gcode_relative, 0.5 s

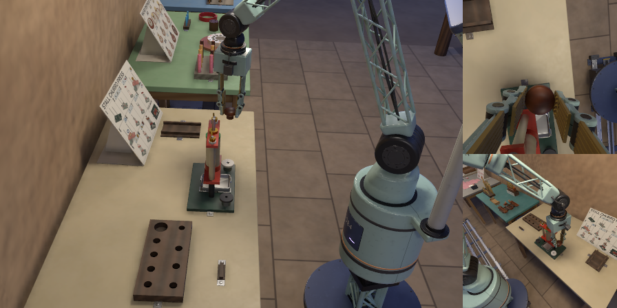R 505 -407 258, 0 -2 -100, -86 51 -1, 45. Base. Camera 932 1166 1185, -22 -79 -57, -97 24 4

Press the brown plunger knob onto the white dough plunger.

G91 G1 X32.2 Y45.0 Z81.7 A0.0 B0.0 C0.0 S36.0
